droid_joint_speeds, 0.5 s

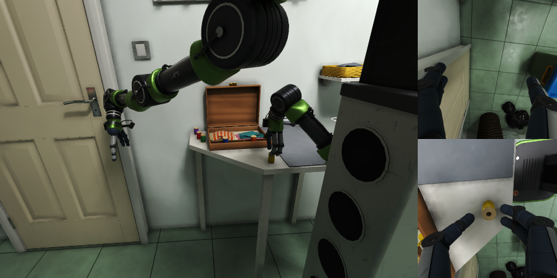R joints -45 4 128 -27 -99 -147, 397 21 838, 0 0 -100, -100 0 0, 42, tips 0 -30 146, 12 29 146, -12 29 147. L joints 42 64 21 -28 -115 -47, 529 682 818, 0 0 -100, -100 0 0, 126, tips 0 75 145, 12 -74 147, -12 -74 147. Torso joints 494. Base. Camera -313 316 1200, 92 -5 -39, -7 -100 -4

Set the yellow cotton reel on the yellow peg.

[0.00, -0.02, -0.05, 0.00, 0.04, 0.02, 0.67, 0.000, 0.000, 0.000, 0.000, 0.000, 0.000, 0.000, 0.000, 0.000, 0.00, 0.00, 0.00, 0.00, 0.00, 0.00, 0.00, 0.000, 0.000, 0.000, 0.000, 0.000, 0.000, 0.000, 0.000, 0.000, 0.000, 0.000, 0.000, 0.000]
